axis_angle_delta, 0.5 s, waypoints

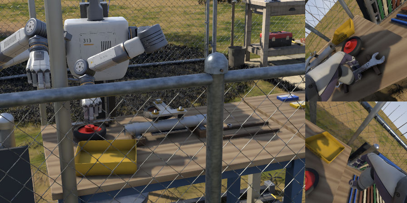R 604 -209 222, 0 0 -100, 100 -1 0, 48, tips 15 15 124, 24 78 125, 6 79 125, -10 40 66, -21 39 60. L 401 -70 20, 0 0 -100, -99 -12 0, 13, tips 15 -32 124, 24 -60 125, 7 -60 125, -10 -40 60, -21 -40 55. Base. Camera 2090 -86 651, -94 16 -31, 17 98 -2

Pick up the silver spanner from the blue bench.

right position: 0.0 0.0 0.0; gripper: 4.9; thumb: 0.0 0.0 0.0; index: 0.0 0.0 0.0; middle: 0.0 0.0 0.0; ring: 0.0 0.0 0.0; little: 0.1 0.0 0.0
left position: 0.0 0.0 0.5; gripper: 0.0; thumb: 0.1 -1.4 -0.3; index: -0.1 0.7 -0.2; middle: -0.1 0.6 -0.3; ring: 0.0 -0.1 -0.4; little: 0.0 -0.1 -0.2
base: 0.0 0.0 0.0
